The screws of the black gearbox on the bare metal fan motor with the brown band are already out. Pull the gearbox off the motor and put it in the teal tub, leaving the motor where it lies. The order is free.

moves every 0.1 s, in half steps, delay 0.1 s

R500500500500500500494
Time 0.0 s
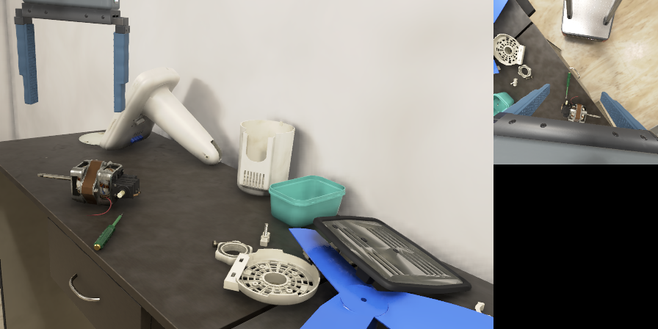C518 R437541434499600500400499506128e423435336

R501502504500504500500
R504504510500510500488
R507508519500516500500
R510512527500522500495
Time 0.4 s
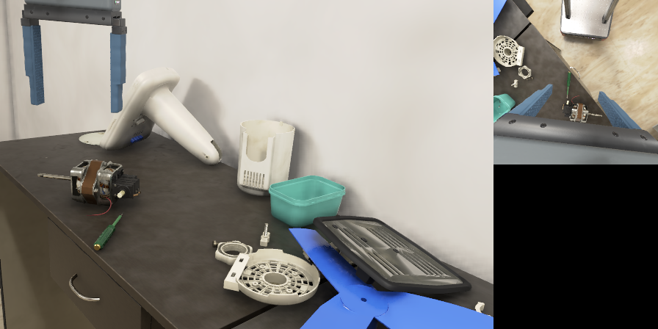C518 R437542436500600500401499510116e423435337

R512516535500530500500
R513518541500536500494
R513520542500538500500
R515520544502540500494
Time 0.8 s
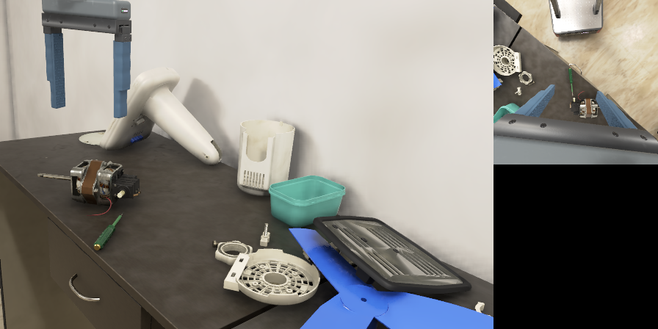C518 R440545443499600500405500533105e425439344

R515520544502540500500
R515522544500540500495
R515524544500538500500
R515524544502538498494
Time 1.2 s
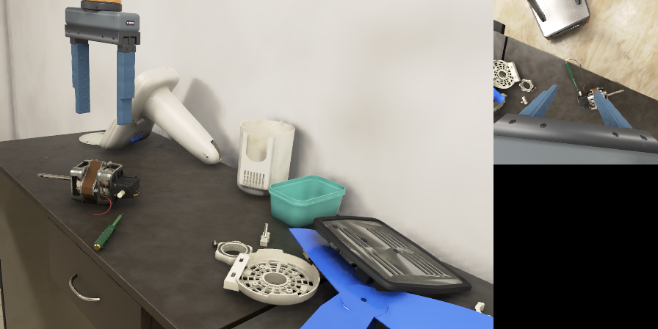C518 R443550453499600500419500559094e427445352

R515524542502540498500
R515524542500540500494
R515526542500540500500
R515528542502538500494
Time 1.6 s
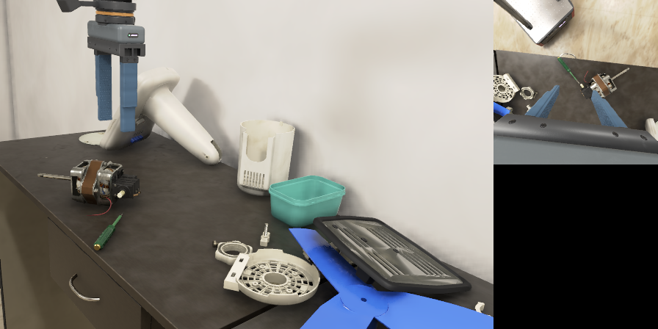C518 R446555461500600500439500579082e429452361

R512530539502538500500
R514532538502540500495
R512534537500540500500
R512536535500540500494
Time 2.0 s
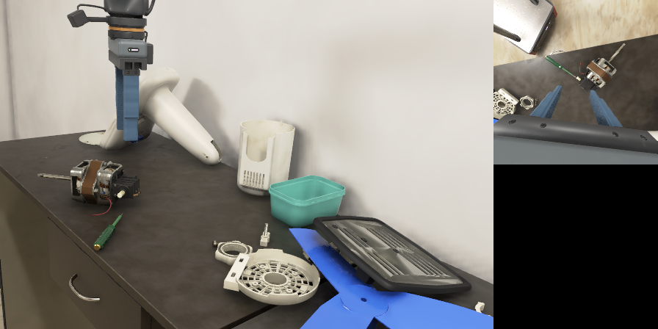C518 R449561470500600500464500593071e431461369

R509540531502540500500
R508542527502540500494
R507540521500536500500
R505536517500530500500
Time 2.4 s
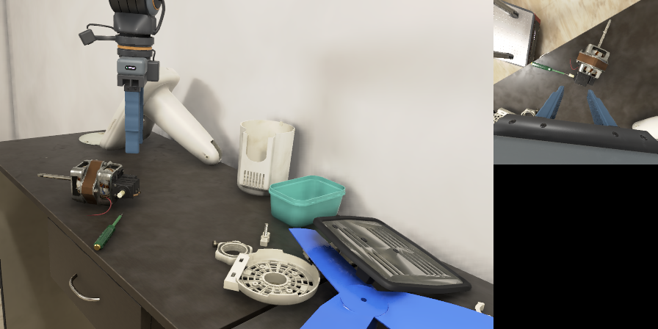C518 R451570476500600500493500600059e433469376

R504530510502524500500
R501526506502520500500
R500518502500514500500
R500512500500510500500
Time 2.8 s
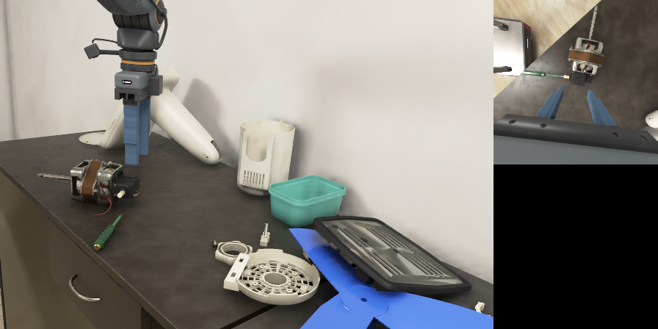C518 R452576478500600500510500599059e433474379

hold
R500502500
hold
hold
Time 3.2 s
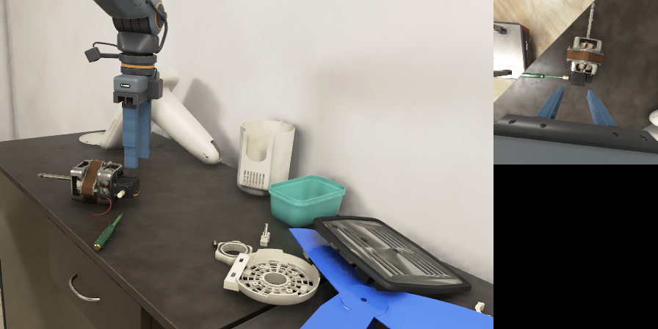C518 R452577478500600500513500599059e433475379

R500500500
R500508500
R500518502
R498532502
R498540502
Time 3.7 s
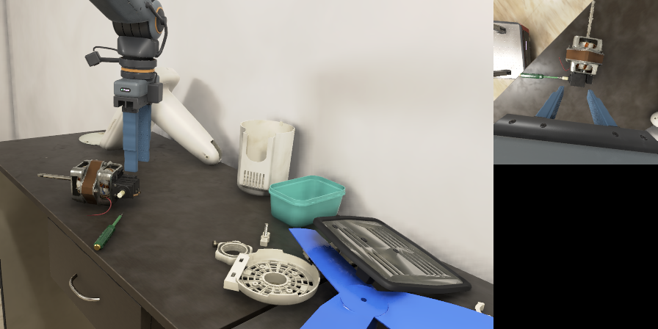C518 R452580478500600500513500599059e434476379

R498544500
R500542500
R500536500
R500526500
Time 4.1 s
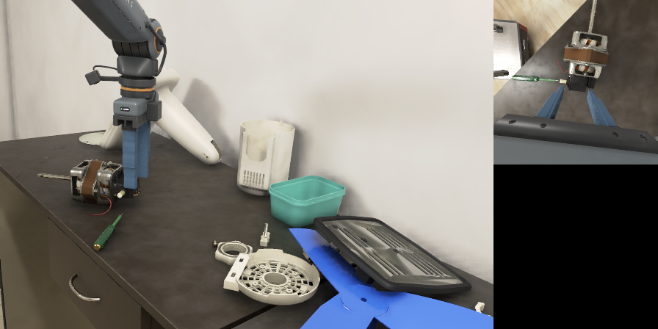C518 R451589478500600500513500599059e434479382

R500518500
R500512500500498500500
hold
hold
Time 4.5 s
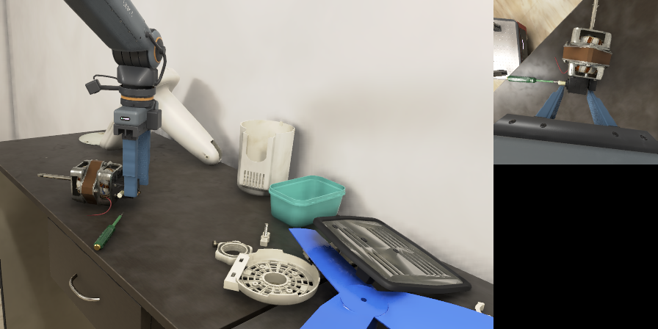C518 R451592478500600500512500599059e434481383

R500500500
hold
R500500500500500500460
R500500500500500500460
R500500500500500500460
hold
R500498500500500500460
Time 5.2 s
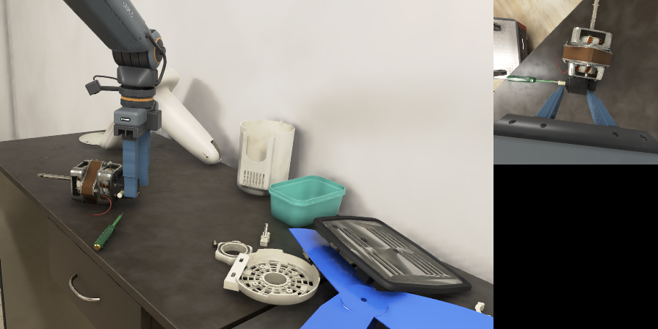C518 R451592478500600500512500599053e434481383

R500498500500500500490
R500498500500500500490
R504500499500500500490
R508500499
R512500498
